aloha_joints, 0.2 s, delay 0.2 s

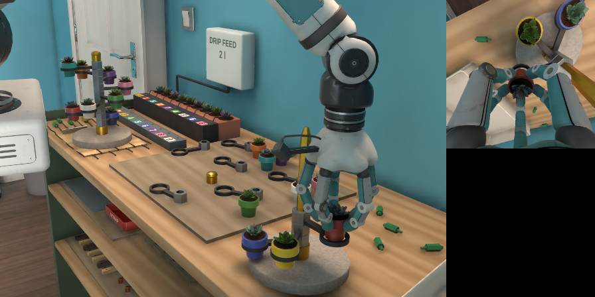R joints 23 40 96 1 43 -54, 585 -218 135, 1 1 -100, 86 50 1, 39, tips 0 -27 146, 27 -8 146, 16 23 147, -16 22 147, -26 -8 146. Torso joints 804. Camera 160 -844 504, 33 89 -33, 94 -35 0
[0.399, 0.706, 1.677, 0.014, 0.751, -0.935, 0.25, 0.000, -0.027, 0.146, 0.027, -0.008, 0.146, 0.016, 0.023, 0.147, -0.016, 0.022, 0.147, -0.026, -0.008, 0.146, 0.804]

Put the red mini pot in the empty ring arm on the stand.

[0.400, 0.746, 1.673, 0.015, 0.712, -0.938, 0.15, 0.000, -0.017, 0.142, 0.014, -0.004, 0.140, 0.008, 0.011, 0.140, -0.008, 0.011, 0.140, -0.013, -0.004, 0.140, 0.804]
